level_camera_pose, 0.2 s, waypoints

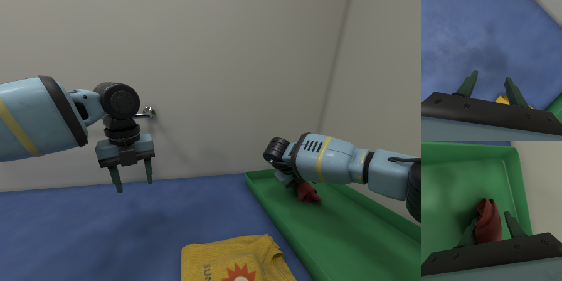R 352 335 483, 67 73 16, 73 -68 4, 55. L -196 225 338, -1 100 9, 88 -3 47, 60. Base. Head -8 18. Camera 374, 0 31 95, 100 0 0
R588584371567573516573432504055 L451556334499600509588497547060 B500500500 E500500

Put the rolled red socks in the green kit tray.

R588583371563576516576435505070
